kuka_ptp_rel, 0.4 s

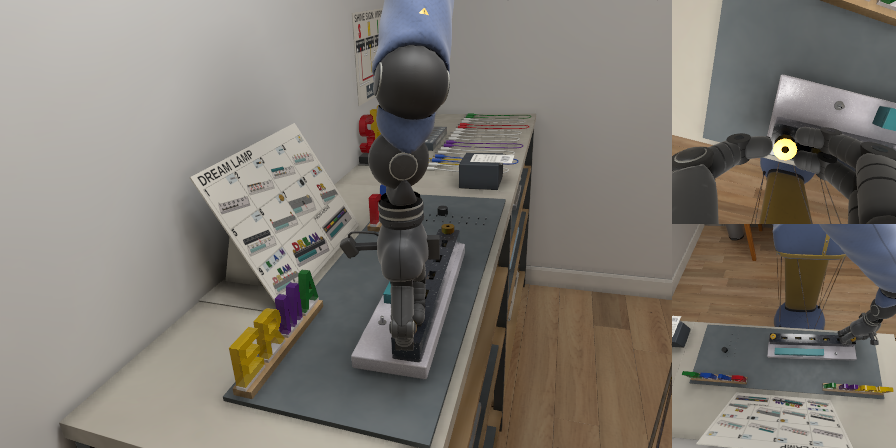R joints 116 -9 -126 110 -45 12 -76, 556 204 936, 0 0 -100, 20 -98 0, 25, tips 0 -25 158, 15 22 159, -15 23 160. Torso joints 752. Base. Camera 372 836 1392, 37 -84 -39, -92 -37 -9

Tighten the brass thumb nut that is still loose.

PTP_REL {A1 4.50, A2 -3.54, A3 -4.86, A4 0.44, A5 7.72, A6 1.99, A7 -41.06}
GRIP(24.2)
